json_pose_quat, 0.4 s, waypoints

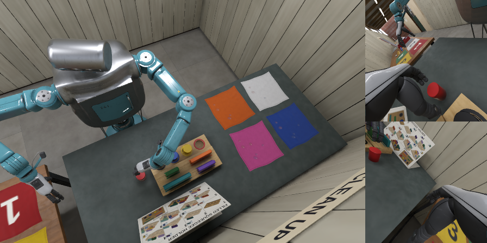R 399 -406 975, 0 0 -100, 99 17 0, 96, tips 15 -12 123, 21 106 124, 4 106 125. L 504 10 927, 0 -1 -100, 16 99 -1, 69, tips 15 -5 124, 21 -88 125, 4 -89 125. Base. Camera 761 25 2016, -34 24 -91, 48 88 6
{"right": {"position": [0.399, -0.406, 0.975], "rotation": [0.000, 0.646, 0.764, 0.003], "gripper": 0.096, "thumb": [0.015, -0.012, 0.123], "index": [0.021, 0.106, 0.124], "middle": [0.004, 0.106, 0.125]}, "left": {"position": [0.504, 0.010, 0.927], "rotation": [0.001, -0.079, -0.997, 0.003], "gripper": 0.069, "thumb": [0.015, -0.005, 0.124], "index": [0.021, -0.088, 0.125], "middle": [0.004, -0.089, 0.125]}, "base": [0.000, 0.000, 0.000]}

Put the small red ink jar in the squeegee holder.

{"right": {"thumb": [0.015, -0.012, 0.124]}, "left": {"position": [0.504, -0.023, 0.921], "rotation": [0.000, -0.193, -0.981, 0.005], "gripper": 0.070, "thumb": [0.015, -0.004, 0.124], "index": [0.021, -0.089, 0.125]}}
